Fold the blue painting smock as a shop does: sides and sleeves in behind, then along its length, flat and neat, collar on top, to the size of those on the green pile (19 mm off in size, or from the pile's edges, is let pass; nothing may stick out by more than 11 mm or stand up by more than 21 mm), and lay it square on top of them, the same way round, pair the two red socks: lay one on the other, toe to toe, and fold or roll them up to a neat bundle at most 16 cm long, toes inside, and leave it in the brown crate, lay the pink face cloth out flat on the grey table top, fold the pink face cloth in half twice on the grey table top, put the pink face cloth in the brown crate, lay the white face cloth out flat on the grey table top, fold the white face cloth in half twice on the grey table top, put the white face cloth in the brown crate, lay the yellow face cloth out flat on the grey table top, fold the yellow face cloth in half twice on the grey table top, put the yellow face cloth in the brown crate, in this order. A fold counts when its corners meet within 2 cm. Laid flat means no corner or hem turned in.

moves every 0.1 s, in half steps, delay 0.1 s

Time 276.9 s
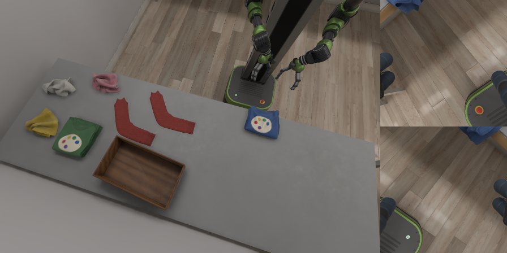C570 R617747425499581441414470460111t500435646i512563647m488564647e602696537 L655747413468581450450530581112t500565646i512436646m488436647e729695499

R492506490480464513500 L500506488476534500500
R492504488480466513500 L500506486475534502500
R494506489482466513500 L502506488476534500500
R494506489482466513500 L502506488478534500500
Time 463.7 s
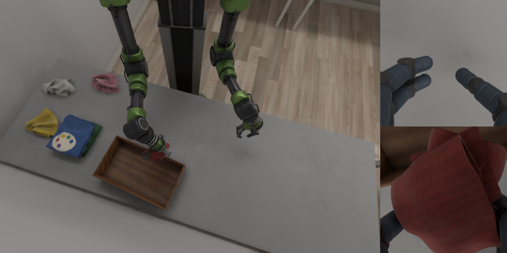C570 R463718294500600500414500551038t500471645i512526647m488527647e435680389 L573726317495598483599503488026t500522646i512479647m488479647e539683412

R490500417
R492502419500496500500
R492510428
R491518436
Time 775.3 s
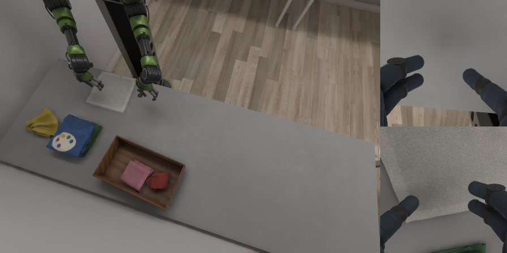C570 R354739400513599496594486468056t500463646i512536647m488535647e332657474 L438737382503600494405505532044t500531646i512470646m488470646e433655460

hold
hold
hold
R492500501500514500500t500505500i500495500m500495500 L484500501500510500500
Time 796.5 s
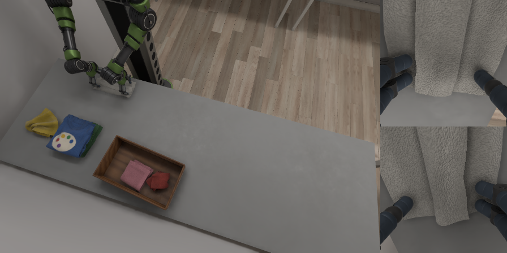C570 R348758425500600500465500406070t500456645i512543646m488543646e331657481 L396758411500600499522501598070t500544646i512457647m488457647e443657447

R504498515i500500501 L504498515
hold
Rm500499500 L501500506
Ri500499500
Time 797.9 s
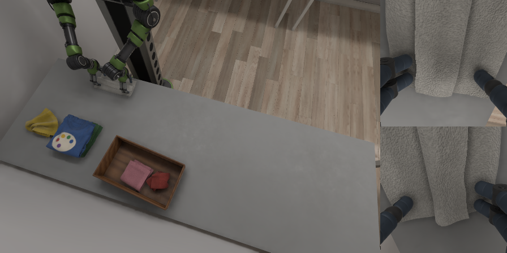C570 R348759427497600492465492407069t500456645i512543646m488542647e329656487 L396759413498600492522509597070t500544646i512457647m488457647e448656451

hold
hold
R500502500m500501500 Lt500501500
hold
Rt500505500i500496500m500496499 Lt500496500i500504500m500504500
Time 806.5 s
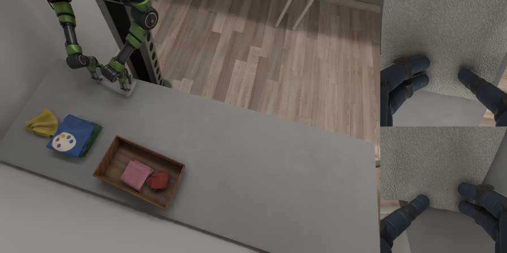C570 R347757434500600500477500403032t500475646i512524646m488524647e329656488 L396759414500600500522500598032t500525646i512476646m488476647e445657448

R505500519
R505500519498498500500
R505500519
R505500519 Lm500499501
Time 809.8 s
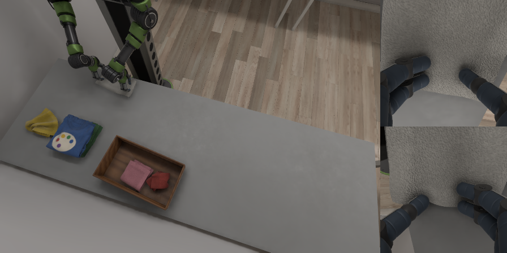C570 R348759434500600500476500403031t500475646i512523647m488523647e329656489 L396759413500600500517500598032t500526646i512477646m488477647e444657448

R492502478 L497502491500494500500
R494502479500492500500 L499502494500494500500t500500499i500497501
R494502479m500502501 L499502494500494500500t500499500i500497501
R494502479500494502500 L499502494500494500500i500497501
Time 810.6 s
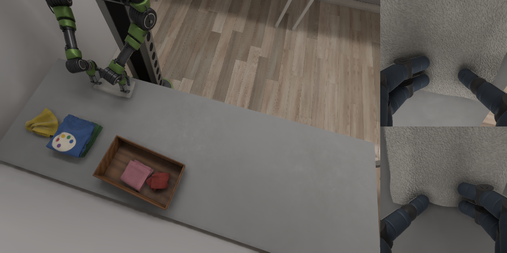C570 R345759426500600500484500401032t500475646i512524646m488524647e331657481 L395759411500600500509500600032t500525646i512476647m488477647e443657447

R494502479500494500500 L499502492m500498501
R492502478500494500500m500502500 L497502493498494500500
R491502480500494500500 L497502493498494500500
Rt500501499
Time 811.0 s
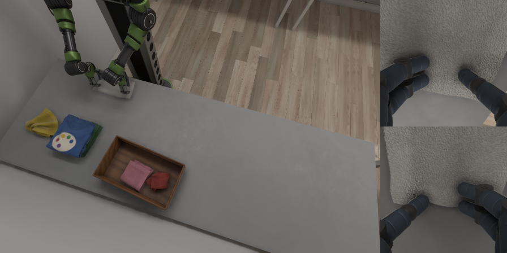C570 R344759423500600500488500401032t500475646i512524647m488524646e332657477 L395759410501600500505500600032t500525646i512476647m488476647e442657446

Lm500498500
hold
R500502500
hold
R500500500t500499501
R500496500 L500496498
R500490500 L500490498
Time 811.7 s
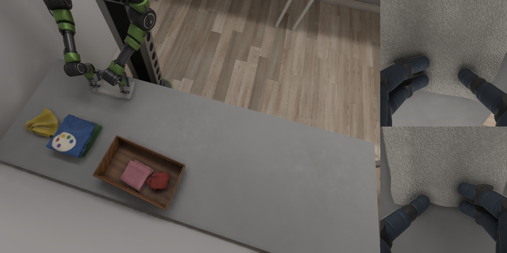C570 R344759421500600500488500401032t500475645i512524647m488525646e332657476 L395759409501600500505500600032t500525646i512476647m488476646e442657446

R500486500m500501501 L500486500
R502482502m500500501 L500482500500498502500i500499500
R504472501496506501500i500499500m500499500 L507472497496494501500i500501500m500501500
R508462499491512503500 L514462492494490501500
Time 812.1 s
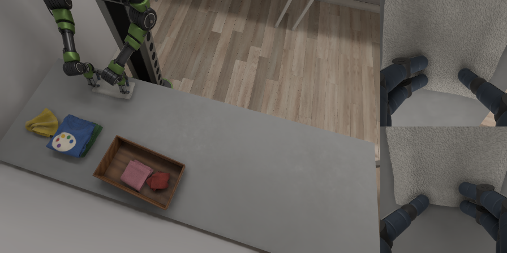C570 R344757421500600500488500401034t500475646i512525647m488526647e332657478 L395757409500600500504500600034t500525646i512474647m488475647e443657447

R510456500489516502500 L520456487489486502500i500502500
R510456500489518502500 L521456485489486502500
R508456499489518502500 L521456485487486502500
R509458497489518502500 L518458487489486502500
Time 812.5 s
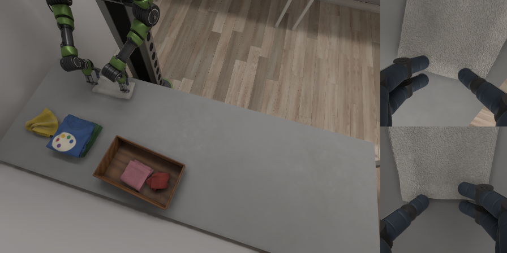C570 R345750421499600495480494402033t500475646i512524647m488525647e330657484 L398749406499600495497505600033t500525646i512476647m488476647e447656453

R506472499 L514472490492490501500
R504486499496506499500 L507486495
hold
L500500500500500500500
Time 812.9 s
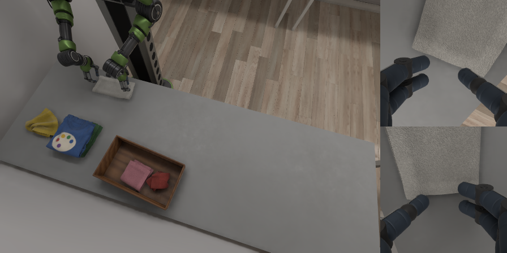C570 R346744420497599490472490404033t500475646i512524647m488525647e330656488 L400744404499599489490510599032t500525646i512476647m488476647e450655458

hold
B499500500
B492497500
B479490501
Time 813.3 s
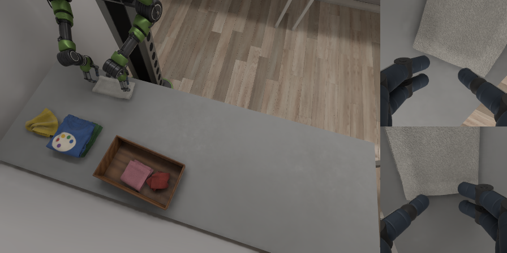C570 R346744420498599490472490405033t500475646i512524647m488525647e330656489 L400744404499599490490510599032t500525646i512476647m488476647e450655458

B466484502
B456480502
L498494514 B451477502
B450477502
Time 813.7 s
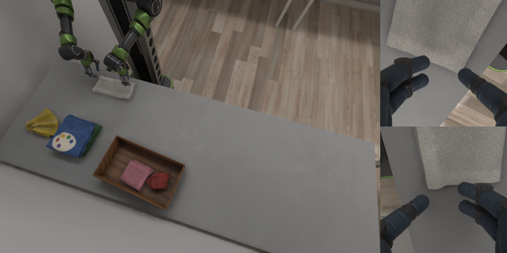C570 R345744434497599490472490404033t500475646i512524647m488525647e328656504 L399744418499599490490510599032t500525646i512476647m488476647e448655473

B456480502
B466484502
B479490501
hold
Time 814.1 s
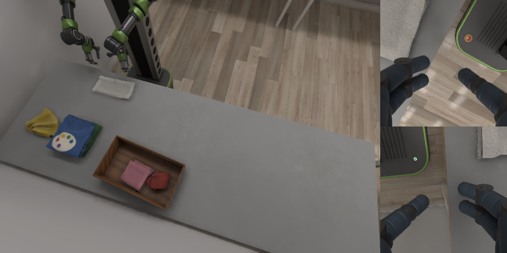C570 R342744458498599489473489404033t500475646i512524647m488525647e324656525 L396743443499599489489511599032t500525646i512476647m488476647e444655496

hold
hold
hold
hold
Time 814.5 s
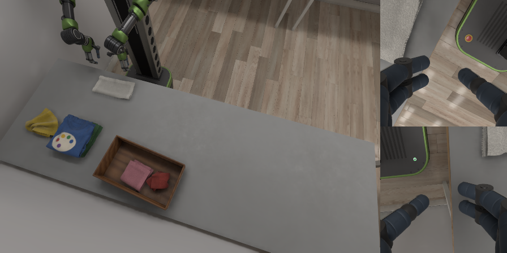C570 R342744457498599490473490404033t500475646i512524647m488525647e324656525 L396744441499599490489510599032t500525646i512476647m488476647e444655496

hold
R514488492498514500500t500495500i500505500m500505500 L510484488498492502500t500505500i500494500m500495500
R529478473496528497500t500488500i500512500m500511500 L522472465495484503500t500514500i500486500m500486500
R542470458494536497500m500511500 L531464449493478505500
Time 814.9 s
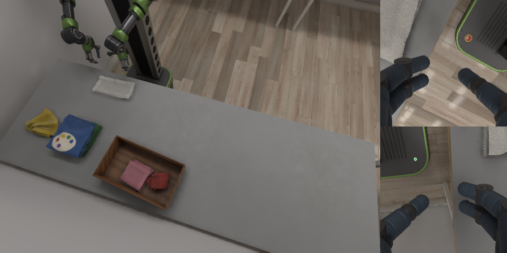C570 R342743457497599490471489405034t500474646i512525647m488525647e324656525 L396743442499599489488511599033t500526646i512475647m488475647e444655496

R544470457496538497500 L534464447493476505500
R544468459496540497500 L533464449493476505500
R543468461494540497500 L532462453491476505500
R543468463494540497500 L532462453491478505500
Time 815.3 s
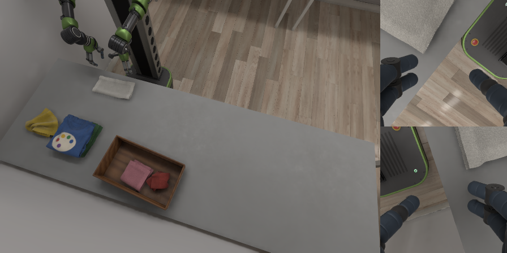C570 R351737449496599488447487416055t500463646i512536647m488535647e324657521 L403736431497599485472514595059t500539646i512463647m488462647e441655500

R543468463494538497500 L532462453491478505500
R543468461494538497500 L533462451493478503500
R543470461494538497500 L533462451493476503500
R543470461495540495500 L533462451493476505500
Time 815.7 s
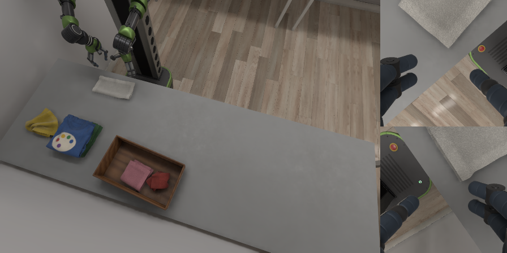C570 R358732442494599486430486430056t500463646i512536647m488536647e325657519 L408730423497598480460517590060t500539646i512462647m488462647e438655500

R543470461495540495500 L532462453493476505500
R543472461497538495500 L528464454493478505500
R545476463501536494500 L526466456497478504500
R545480463503536492500 L524468457499478504500
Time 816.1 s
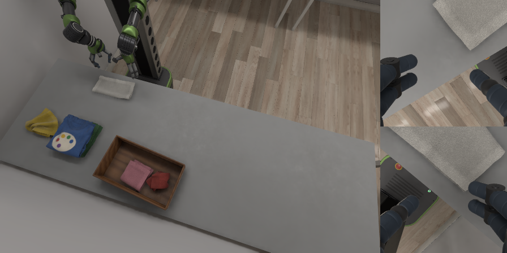C570 R365727435492599485415486449056t500463646i512536647m488536647e325657515 L414723414497597476447519583060t500539646i512462647m488462647e435655498

R545480461505536493500 L524468455499480504500
R545482461505536493500 L524470457499480504500
R545482463505536493500 L524470457499480506500
R545480463503536492500 L523470459499478506500
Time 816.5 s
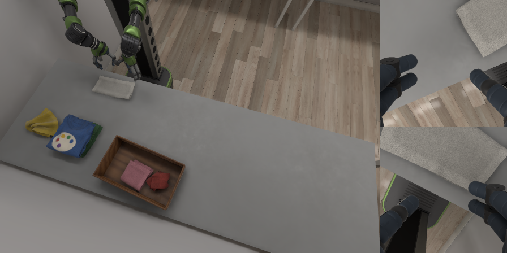C570 R374724428493599490405490470056t500463646i512536647m488536647e328657508 L418718406497597475436517575060t500539646i512462647m488462647e433656493

R545480463503536494500 L524468457499478506500
R543480463503536494500 L523468459499480504500
R543480461505536493500 L524468457499480504500
R543480463505534493500 L523470459499480506500
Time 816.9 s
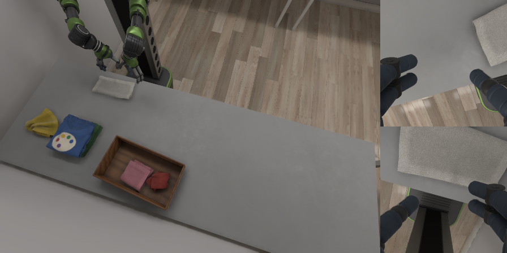C570 R382721421495600494401494492056t500463646i512536647m488536647e331657501 L422712398497597475426515566060t500539646i512462647m488462647e432657487

R545480463505534493500 L524470457499478506500
R545480463503536492500 L523470459499478506500
R541482464503534492500 L523470461499480504500
R528486476503524494500 L515478474
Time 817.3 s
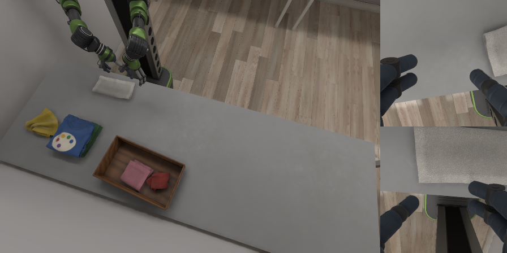C570 R391717413499600499401499517056t500463646i512536647m488536647e336655493 L427707389497597474417512554060t500539646i512462647m488462647e433657479

L506488487500494502500
hold
hold
hold
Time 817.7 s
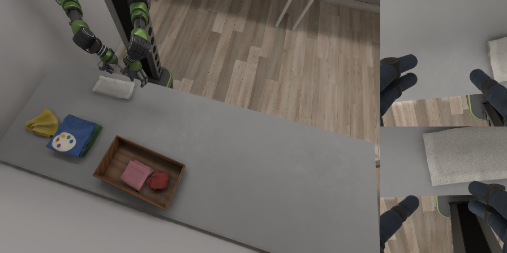C570 R394716411500600500403500524056t500463646i512536647m488536647e337655492 L429705386497597474414511551060t500539646i512462647m488462647e433657477

hold
hold
R498500502 L498498502
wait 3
R497502504 L499502504
R497512504e500514500 L499512504e500514500
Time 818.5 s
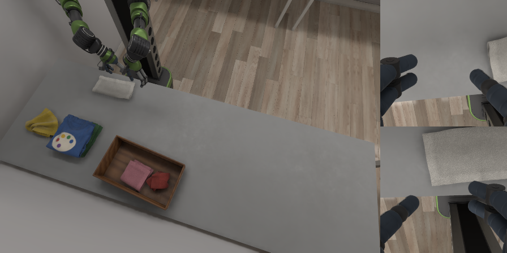C570 R394716411501600500403500524056t500463646i512536647m488536647e337655492 L429705386497596474415511551060t500539646i512462647m488462647e433657477

R498530502e500530500 L499528504e500530500
R500546502e500544500 L500544502e500544500
R500558502e500548498 L498556502e500548500
R500556502e500548500 L498556502e500550500
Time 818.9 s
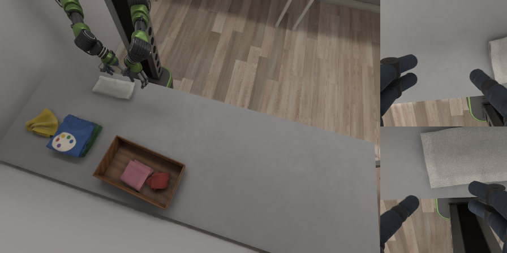C570 R393721411501600500403500524056t500463646i512536647m488536647e337659492 L429709387497596474415511551060t500539646i512462647m488462647e433661478

R500552502e500550500 L498554502e500550500
R500548502e500550500 L499550504e500550500
R500546502e500550500 L499546504e500550498
R498546502e500550500 L499546504e500550498
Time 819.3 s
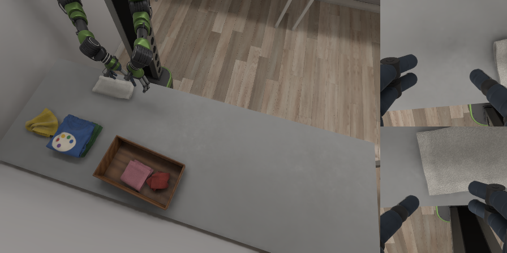C570 R394731411501600500403501524056t500463646i512536647m488536647e337668492 L429719386497596474415511551060t500539646i512462647m488462647e433670478

R498548502e500550500 L500548502e500550498
R498548502e500550500 L500548502e500550498
R500546502e500550500 L500544502e500550498
R500536502e500550500 L500536502e500550498
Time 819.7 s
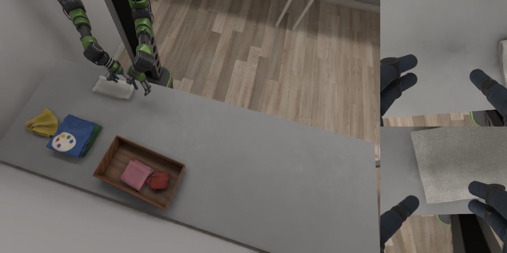C570 R393740411501600500403501524056t500463646i512536647m488536647e337677492 L429728387497596474415511551060t500539646i512462647m488462647e433679478

R499522504e500536500 L500522502e500536498
hold
hold
hold
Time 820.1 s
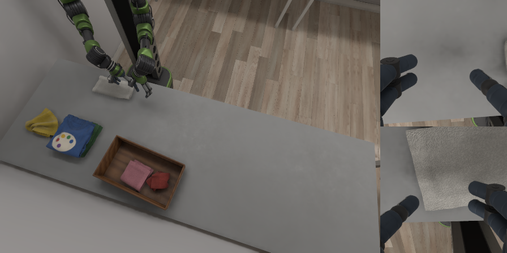C570 R393745411501600500403501524056t500463646i512536647m488536647e337684492 L429733387497596474414511551060t500539646i512462647m488462647e433686477

R498512502500500502500
R496526499
R494534499 L498498502
R494536499498498500500
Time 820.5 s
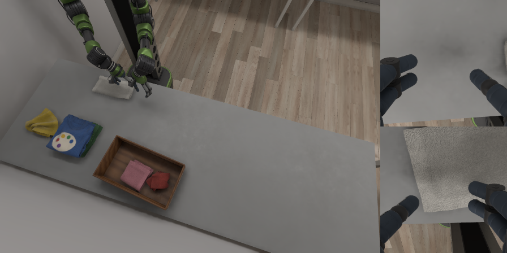C570 R393747411500600500403500524056t500463646i512536647m488536647e337684492 L429733387497596474415511551060t500539646i512462647m488462647e433686477

R494534501
R494534501
R496526501
R498520502
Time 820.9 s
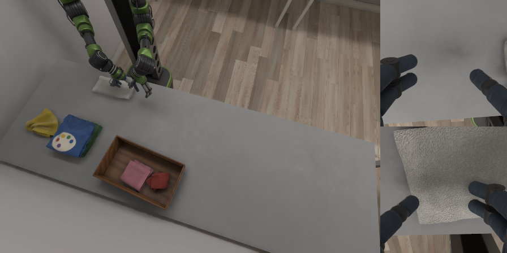C570 R392753410500600500403500523056t500463646i512536647m488536647e337684491 L429733387497596474415511551060t500539646i512462647m488462647e433686477

R500514502
R500514502
R500512500
R500512502
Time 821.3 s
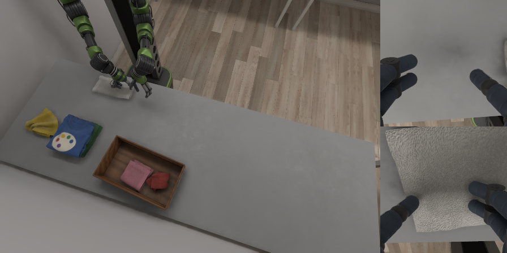C570 R392757410500600500403500523056t500463646i512536647m488536647e337683491 L429733387497596474415511551060t500539646i512462647m488462647e433686477

R500512502
R500512502
hold
Ri500500499
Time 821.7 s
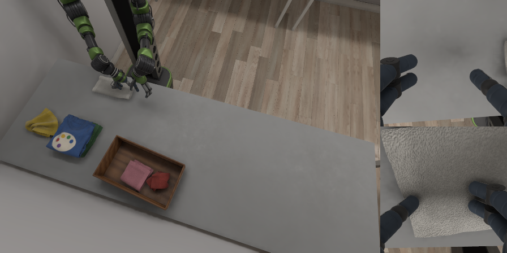C570 R392759410500600499403500523056t500463646i512536647m488536647e337683490 L429733387497596474415511551060t500539646i512462647m488462647e433686477

Ri500499499
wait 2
R495504503t500505500i500495500m500495500
R493504505
R491504505m500495500
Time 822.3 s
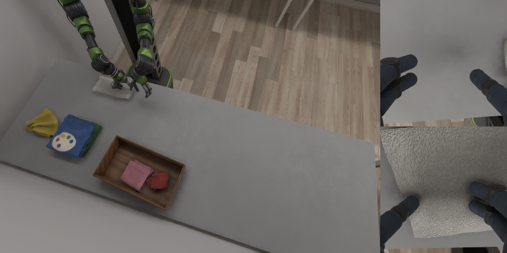C570 R392759410500600499403500523053t500464646i512535646m488535647e337683490 L429733387497596474415511551060t500539646i512462647m488462647e433686477

R491504505t500505500i500495500m500495500
R489504504t500505500m500495500
R489504506t500505500i500496500m500495500
R489504506t500505500i500496500m500495500
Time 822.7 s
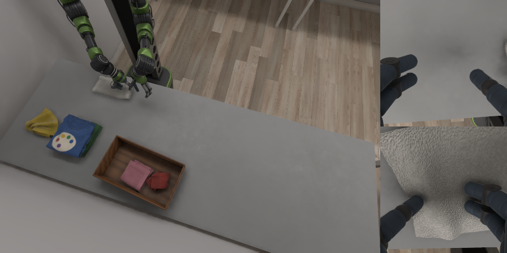C570 R391759410500600499403500523045t500469646i512531646m488530646e337683490 L429733387497596474415511551060t500539646i512462647m488462647e433686477

R491504507t500505500i500496501m500495500
R489504504t500505500i500496501m500495500
R489504504t500505500i500496501m500495500
R489504506t500505500i500495500m500496500
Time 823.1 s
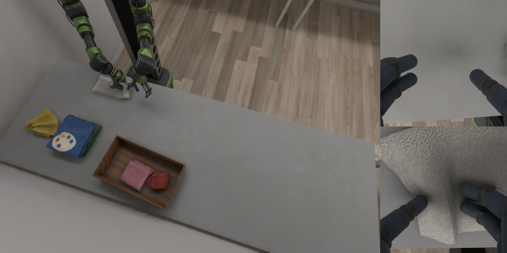C570 R390759411500600499403500523035t500474646i512526646m488525646e336684491 L429733387497596474415511551060t500539646i512462647m488462647e433686477

R489504506t500505500i500495500m500496500
R489504506t500505500i500495500m500496500
R489504506t500505500i500495500m500496501
R491504507t500505500i500495500m500497501
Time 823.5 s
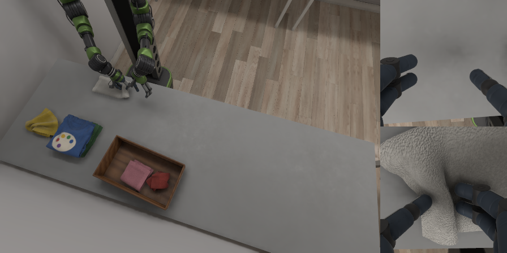C570 R388759411500600499403500523024t500479646i512520646m488520646e336684492 L429733387497596474415511551060t500539646i512462647m488462647e433686477

R491504507t500506500i500496500m500496501
R489504506t500506500i500496500m500496500
R489504506t500506499i500495500m500495500
R489504506t500506499m500495500
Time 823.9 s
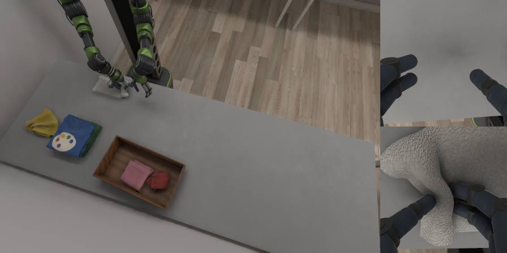C570 R387759411500600499403500523014t500484646i512515646m488515646e335684493 L429733387497596474415511551060t500539646i512462647m488462647e433686477

R489504506t500506499i500496500m500496500
Rt500501500i500495500m500496500
R491504505m500495500
Ri500495500m500495500
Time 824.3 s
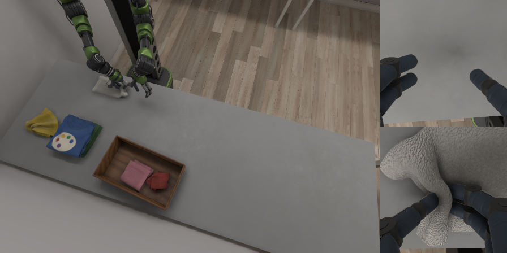C570 R386759412500600499403500523009t500486646i512512647m488511647e334684493 L429733387497596474415511551060t500539646i512462647m488462647e433686477

Ri500494500m500495500
Ri500494500m500494500
Ri500493499m500494499
R497506504i500498499m500493499
Rt500509497i500493497m500494497
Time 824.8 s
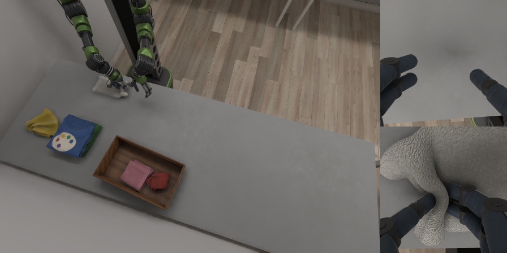C570 R385759412500600499403500523008t500483647i512508647m488507648e334684494 L428733387497596474415511551060t500539646i512462647m488462647e433686477

Rt500519492i500486494m500487494
R497506504t500528486i500479490m500480489
R495500505499500496500t500529484i500478488m500478488
R491494507498500489500t500528485
R491490507497500483500i500479489m500479489
R489486506495500481500
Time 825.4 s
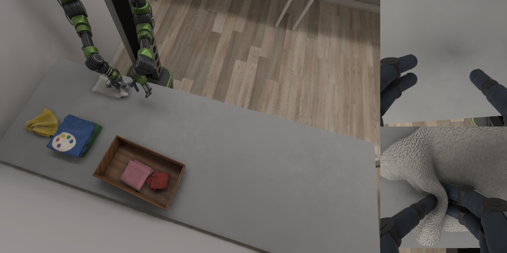C570 R385758412503600499403503523004t500485646i512506646m488506647e334685495 L429733387497596474415511551060t500539646i512462647m488462647e433686477

R489484504495500481500
R489484504495500481500
R485482504496500479500
R479484506494500477500
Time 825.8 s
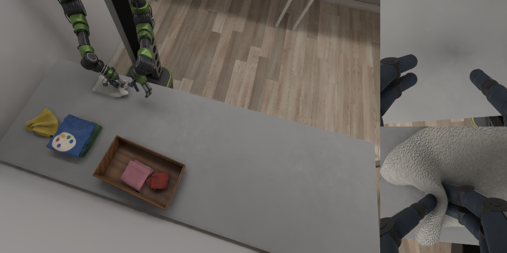C570 R383756412514599496404515523003t500485646i512506646m488505646e331685499 L429733387497596474415511551060t500539646i512462647m488462647e433686477

R474484508492500474500
R474484510493500472500
R474484510493500472500
R472484507493500472500
